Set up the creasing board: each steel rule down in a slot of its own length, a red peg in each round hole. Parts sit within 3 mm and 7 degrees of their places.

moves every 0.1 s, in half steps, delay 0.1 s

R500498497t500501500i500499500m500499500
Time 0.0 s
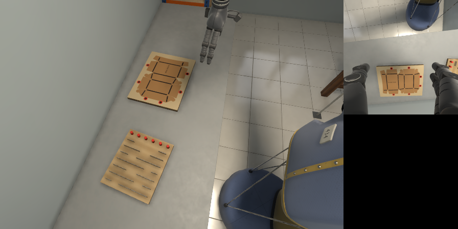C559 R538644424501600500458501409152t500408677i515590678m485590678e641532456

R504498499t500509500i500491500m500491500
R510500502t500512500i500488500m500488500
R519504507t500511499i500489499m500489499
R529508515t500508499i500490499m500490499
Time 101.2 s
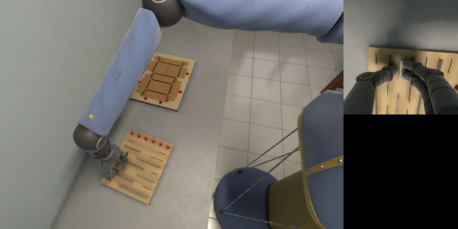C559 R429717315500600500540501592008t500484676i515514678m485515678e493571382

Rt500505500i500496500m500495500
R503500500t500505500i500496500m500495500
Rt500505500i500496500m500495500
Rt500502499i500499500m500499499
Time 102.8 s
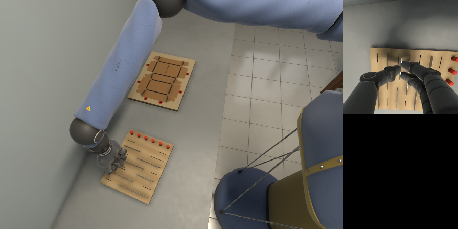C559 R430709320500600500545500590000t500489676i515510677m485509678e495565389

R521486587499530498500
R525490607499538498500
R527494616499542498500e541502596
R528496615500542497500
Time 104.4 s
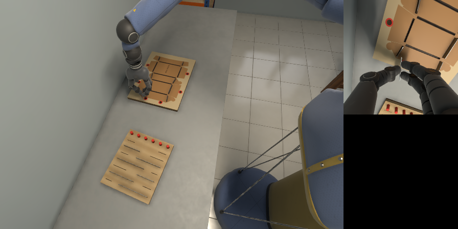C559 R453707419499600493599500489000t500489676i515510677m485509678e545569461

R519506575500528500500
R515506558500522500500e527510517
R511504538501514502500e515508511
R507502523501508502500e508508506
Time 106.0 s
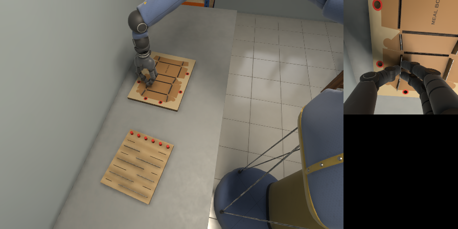C559 R458714438498600493594500467000t500489676i515510677m485509678e552574465

hold
R502498499504500499500
R500502497509500498500
R499506493510500497500
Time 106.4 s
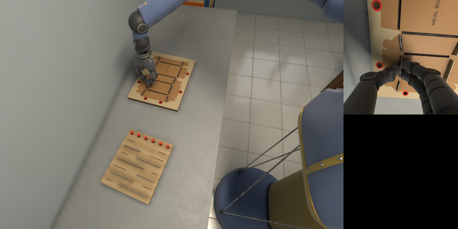C559 R458715438498600495594500467000t500489676i515510677m485509678e550574464

R499506493509500498500
hold
R503498497502500499500
hold
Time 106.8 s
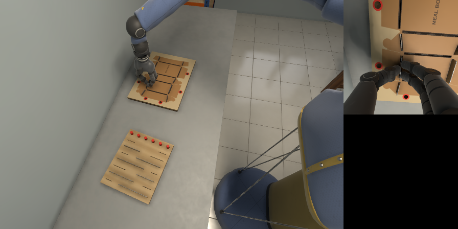C559 R458717438500600500594500467000t500489676i515510677m485509678e548574463

Rt500507497i500493497
hold
hold
hold
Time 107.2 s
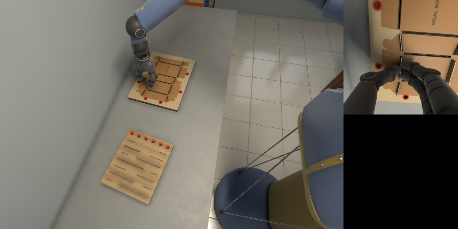C559 R458717438500600500594500467000t500489676i515509677m485509678e547574462

hold
hold
hold
hold
hold
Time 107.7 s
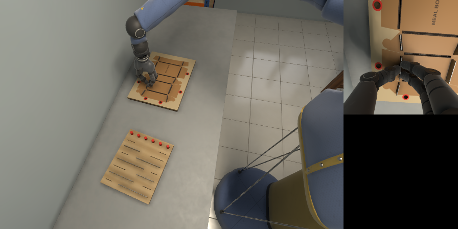C559 R458717438500600500594500467000t500489676i515509677m485509678e547574463

hold
hold
hold
hold
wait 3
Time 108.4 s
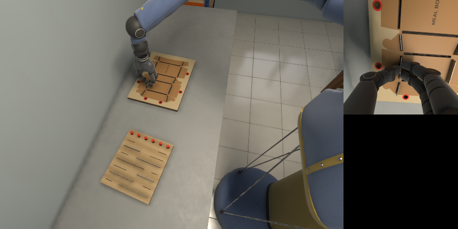C559 R458717438500600500594500467000t500489676i515509677m485509678e547574463

Rt500504499i500497499m500496499
R502494499t500499500i500499500m500499500
Rt500498500i500502500m500501500
R500494497t500497500i500503500m500503500
R502488496t500497500i500504500m500504500
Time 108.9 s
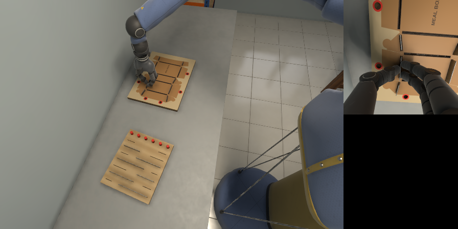C559 R458716438500600500594500467001t500487677i515511677m485510678e547574463

R503482497t500497500m500505500
R502474499i500503500
R500468494t500498500
R500466484500496500500
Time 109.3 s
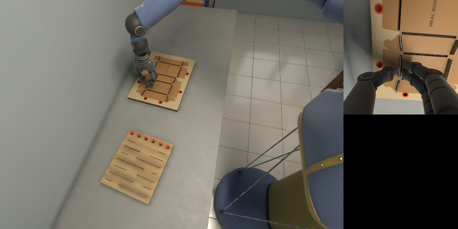C559 R458712438500600500594500467008t500484677i515514677m485515678e549571463

R498466473500490500500m500501500
R495470454502480499500i500501501
R492476431502470499500e465484474
R487482407500460500500e456486466
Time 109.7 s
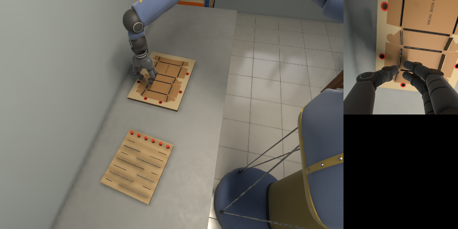C559 R456706430500600500598500478010t500483677i515516678m485516678e545567461

R484488385500452500500e445488457
R484494378500448500500
R482496376500448500500
R484498375500448500500
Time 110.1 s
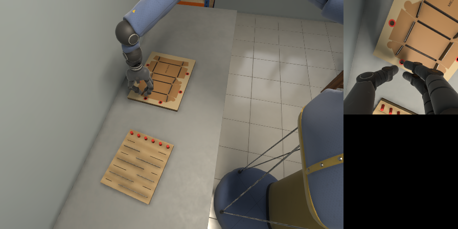C559 R452704405500600500599500515011t500483677i515516678m485516678e532564450

R485496377500446500500e436496433
R484496378500446500500e434494425
R482496376500448500500e437492425
R485502377500448500500
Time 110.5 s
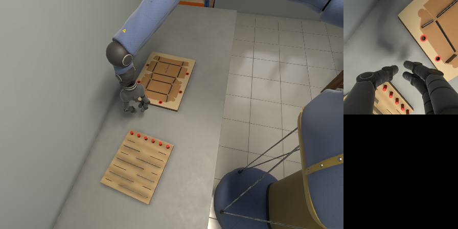C559 R448705378500600500584500554011t500483677i515516678m485516678e518562434

R484506378500448500500
R486514387500452500500
R486514397498456501500
R490518417498464501500
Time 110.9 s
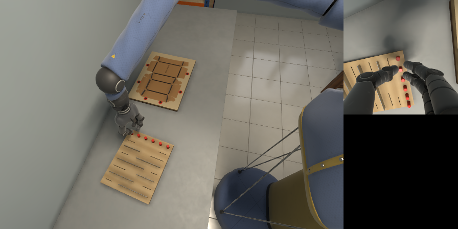C559 R444707352500600500558500582011t500483677i515516678m485516678e506563416

R493518436500474500500e471512444
R495514454500482500500e478508456
R497510471498488501500
R500502487
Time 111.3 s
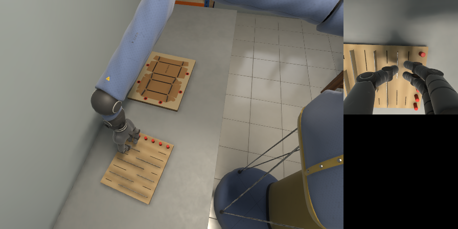C559 R442711339500600500541500591011t500483677i515516678m485516678e501564407

hold
hold
R500498497
hold
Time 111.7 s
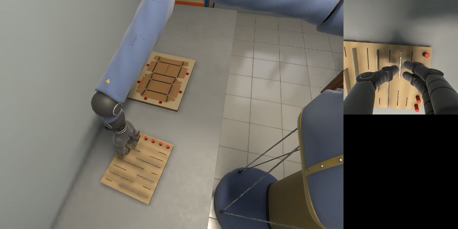C559 R442712338500600499540501592011t500483677i515516678m485516678e501565407

hold
R502512499
R499524498
R499524498
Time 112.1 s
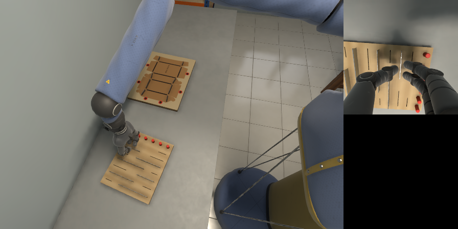C559 R442714338500600499540501592011t500483677i515516678m485516678e501567406

R500514497
R503508497
R503504497
R502500499
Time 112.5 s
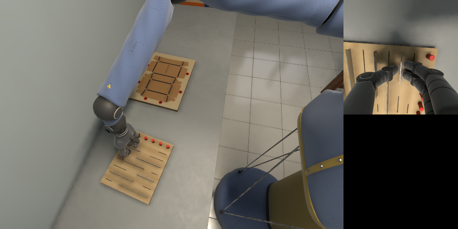C559 R441717338500600499540501592011t500483677i515516678m485516678e501569405

hold
hold
Rt500505500i500494500m500495500
hold
Rt500505500m500495500
